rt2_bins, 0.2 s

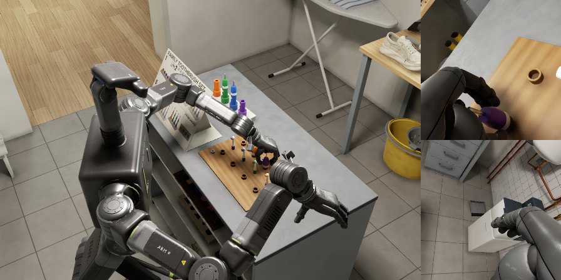R 559 -235 389, 0 0 -100, 100 0 0, 96, tips 15 -12 123, 21 106 124, 4 106 125, -13 107 122, -28 104 102. L 510 324 45, 0 0 -100, -100 -3 0, 31, tips 15 -22 124, 24 -68 126, 7 -69 125, -10 -40 66, -21 -39 59. Base. Camera 255 -985 1398, 1 73 -68, 100 -4 -3

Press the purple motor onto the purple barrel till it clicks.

0 128 128 128 128 128 128 0 128 128 128 128 128 128 128 128 128 128 128 128 128 128 128 127 128 128 128 128 128 195 128 125 128 128 131 128 128 131 128 128 128 128 128 128 128 128 128 128
